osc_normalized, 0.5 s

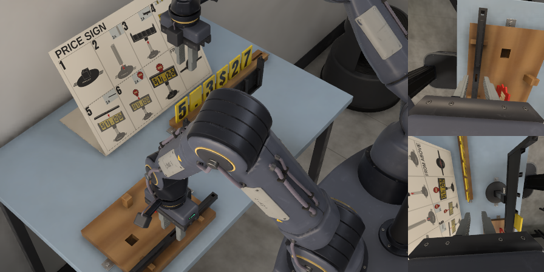R 564 7 247, -1 0 -100, -100 0 1, 26. L 359 283 67, 0 0 -100, 100 0 0, 34. Base. Camera -99 715 1086, 43 -50 -75, -76 -65 0

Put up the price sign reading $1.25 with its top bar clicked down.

[0.183, -0.071, -0.558, 0.000, 0.000, 0.000, 0.53, 0.000, 0.000, 0.000, 0.000, 0.000, 0.000, 0.37, 0.000, 0.000, 0.000]
